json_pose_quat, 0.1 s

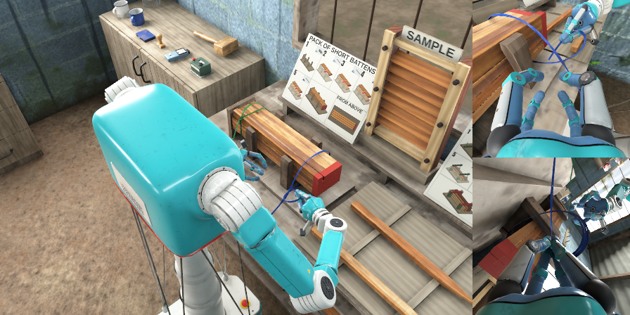R 391 -134 928, 22 96 -19, -6 21 98, 0, tips 0 -5 125, 5 0 127, 0 6 128, -5 0 127. L 351 28 941, 42 -80 -42, -49 -59 64, 36, tips 0 25 123, 24 0 123, 0 -25 123, -25 0 123. Base. Camera -320 -792 2093, 40 58 -71, 79 -62 -6
{"right": {"position": [0.391, -0.134, 0.928], "rotation": [0.104, 0.047, 0.771, 0.626], "gripper": 0.000, "thumb": [0.000, -0.005, 0.125], "index": [0.005, 0.000, 0.127], "middle": [0.000, 0.006, 0.128], "ring": [-0.005, 0.000, 0.127]}, "left": {"position": [0.351, 0.028, 0.941], "rotation": [0.432, 0.833, -0.128, 0.321], "gripper": 0.036, "thumb": [0.000, 0.025, 0.123], "index": [0.024, 0.000, 0.123], "middle": [0.000, -0.025, 0.123], "ring": [-0.025, 0.000, 0.123]}, "base": [0.000, 0.000, 0.000]}

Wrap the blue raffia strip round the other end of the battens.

{"right": {"position": [0.393, -0.135, 0.934], "rotation": [0.163, -0.002, 0.768, 0.619], "thumb": [0.000, 0.012, 0.114], "index": [-0.025, 0.000, 0.110], "middle": [0.000, -0.025, 0.110], "ring": [0.025, 0.000, 0.110]}, "left": {"thumb": [0.000, 0.024, 0.122], "index": [0.025, 0.000, 0.123]}}
